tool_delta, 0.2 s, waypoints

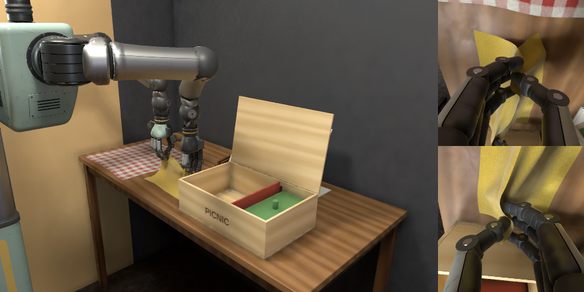R -105 541 1294, 1 100 0, 52 0 85, 0, tips 0 -9 145, 23 -1 145, 0 8 148, -23 -3 144. L -240 539 1460, -2 100 0, 74 1 67, 0, tips 0 12 145, 23 6 144, 0 -5 148, -23 5 144. Base. Camera 1437, 0 32 95, 100 0 0

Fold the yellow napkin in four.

R505482454501500489500t500514494i500497499m500488496r500498499 L500477453500500500501t500489495i500500500m500512495r500502500 B500500500
